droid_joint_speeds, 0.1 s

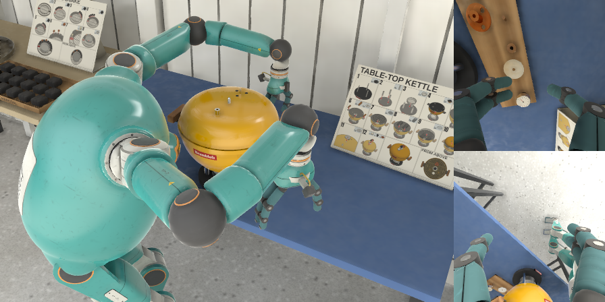R joints 107 110 -66 122 -66 96 35, 370 -369 254, -1 1 -100, -100 -9 1, 122, tips 0 -70 146, 12 69 146, -12 69 147. L joints 106 66 -80 85 -83 84 71, 578 254 122, 0 -1 -100, 87 50 0, 52, tips 0 36 137, 12 -33 134, -12 -33 134. Torso joints 407. Base. Camera 21 -1119 987, 22 79 -57, 96 -27 -1

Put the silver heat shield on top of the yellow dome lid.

[0.00, 0.02, 0.00, 0.01, 0.00, -0.01, -0.01, 0.03, 0.000, 0.000, 0.000, 0.000, 0.000, 0.000, 0.000, 0.000, 0.000, -0.25, -0.04, -0.09, 0.45, -0.24, -0.32, 0.44, 0.58, 0.000, 0.000, 0.000, 0.000, 0.000, 0.000, 0.000, 0.010, -0.002, 0.000, 0.000, 0.000, 0.00]
